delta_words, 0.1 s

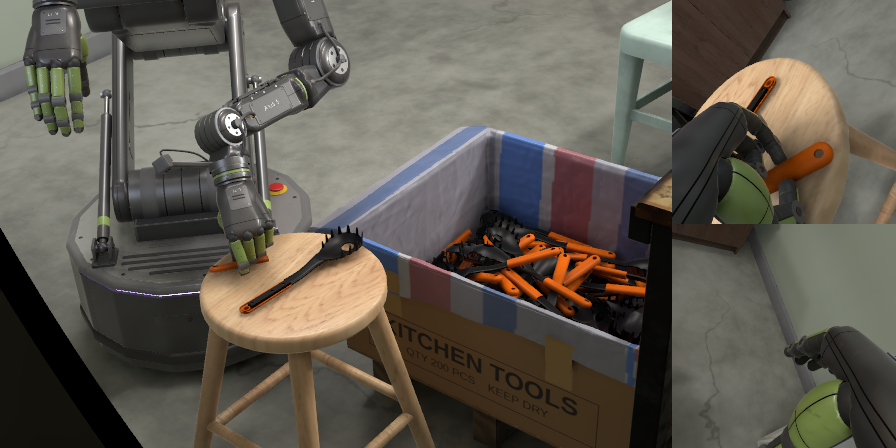R -404 610 1332, -1 100 0, 8 0 -100, 96, tips 15 -12 123, 21 106 124, 4 106 125, -13 107 122, -28 104 102. L -216 933 1382, 1 100 -3, -31 3 95, 6, tips 18 -30 107, 19 -60 108, 7 -43 65, -10 -42 58, -22 -41 53. Camera 1379, -4 53 85, 100 7 0

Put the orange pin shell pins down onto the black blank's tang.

R right 0 L right 12 near 4 ccw 8 close 6t500498498i501505498m500499499r499499499l500500500
